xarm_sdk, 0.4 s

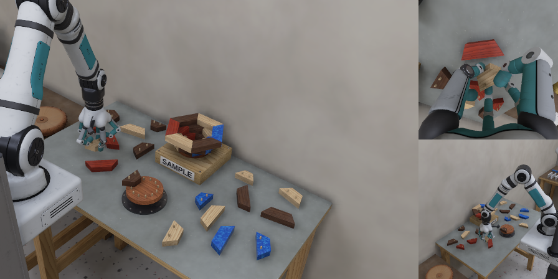R 486 155 83, 0 0 -100, 33 94 0, 41, tips 0 -24 152, 26 -8 108, 18 25 149, -17 25 150, -25 -9 108. Base. Camera -464 -790 1048, 72 39 -58, 52 -85 8
arm.set_servo_cartesian([485.9, 154.9, 83.2, 179.8, 0.1, 160.7])
arm.set_gripper_position(218)
arm.move_thumb(0.0, -23.6, 152.0)
arm.move_index(25.7, -8.2, 108.2)
arm.move_middle(17.6, 24.9, 149.1)
arm.move_ring(-17.5, 25.2, 150.4)
arm.move_little(-25.3, -8.6, 108.3)
base.move(0.0, 0.0, 0.0)

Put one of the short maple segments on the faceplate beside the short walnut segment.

arm.set_servo_cartesian([486.1, 51.9, 109.4, 180.0, 0.2, 140.8])
arm.set_gripper_position(139)
arm.move_thumb(0.0, -19.2, 150.6)
arm.move_index(25.8, -8.1, 108.1)
arm.move_middle(16.6, 22.3, 148.4)
arm.move_ring(-16.4, 22.1, 149.6)
arm.move_little(-25.8, -8.7, 108.5)
base.move(-0.1, 0.0, 0.0)
